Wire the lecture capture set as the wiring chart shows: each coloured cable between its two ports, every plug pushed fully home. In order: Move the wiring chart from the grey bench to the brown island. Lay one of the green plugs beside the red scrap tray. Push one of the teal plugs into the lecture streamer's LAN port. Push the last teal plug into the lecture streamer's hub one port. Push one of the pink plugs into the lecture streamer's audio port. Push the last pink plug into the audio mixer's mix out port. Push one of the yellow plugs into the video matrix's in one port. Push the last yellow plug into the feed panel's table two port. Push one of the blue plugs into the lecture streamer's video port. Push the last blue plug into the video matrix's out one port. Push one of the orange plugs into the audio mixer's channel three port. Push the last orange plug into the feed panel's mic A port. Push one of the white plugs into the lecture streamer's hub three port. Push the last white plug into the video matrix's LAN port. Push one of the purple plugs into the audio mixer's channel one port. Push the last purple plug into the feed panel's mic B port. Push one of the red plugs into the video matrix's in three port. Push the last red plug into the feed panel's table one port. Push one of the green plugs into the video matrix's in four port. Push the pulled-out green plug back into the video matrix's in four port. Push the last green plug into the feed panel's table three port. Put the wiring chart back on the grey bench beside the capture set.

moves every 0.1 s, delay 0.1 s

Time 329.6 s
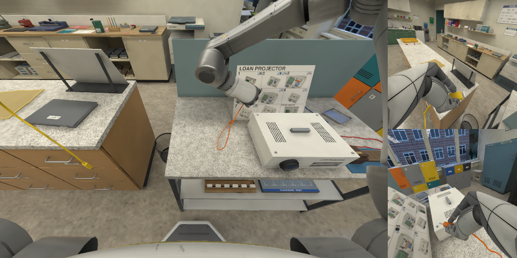C549 R558574361541574553578501437001t516536634i518558636m507548568r489547560e576495320 L406497332529575560590499457008t515469634i518439636m507452568r489453560e356506249 E500548

R500435479500485499500t504532487e507448453 Lt506484496
R499434478500484499500t504532486e514456452 Lt506484496
R499435476500484500500t504532486e522466454 Lt506484496
R500437474500484500500t504532486e525473454 Lt506484496
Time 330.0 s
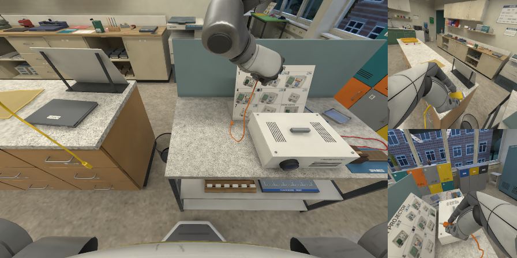C548 R557543352526574562592501460001t516536634i518558636m507548568r489547560e585470296 L406497332529574560591499457008t515469634i518439636m507452568r489453560e356506249 E500548

R500439472500484500500t504532486e525478454 Lt506484496
R499439471500484499500t504532486e525483454 Lt506484496
R498441470500485499500t504532486e524488456 Lt506484496
R497444469500486500500t504532486e523492459 Lt506484496
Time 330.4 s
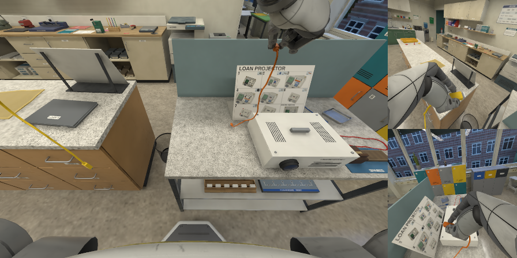C548 R555521342513574566598501480001t516536634i518558636m507548568r489547560e593464280 L406497332529575560590500457008t515469634i518439636m507452568r489453560e355506249 E500548

R498451472500487500500t504532486 Lt506484496
R499460476500490500500t504532486 Lt506484496
R499469482500494500500t504532486 Lt506484496
R499476486500497500500t504532486 Lt506484496
